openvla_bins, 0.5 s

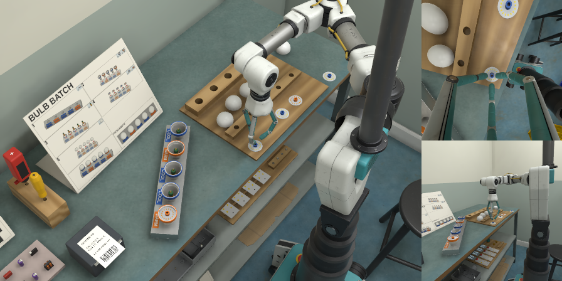R 148 -11 1825, 1 62 79, 60 63 -50, 22, tips 0 -18 200, 15 8 199, -15 9 199. Base. Camera 1488, 0 -61 -79

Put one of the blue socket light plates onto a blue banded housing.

128 143 144 128 128 128 32 128 128 128 128 128 128 128 128 128 128 128 128
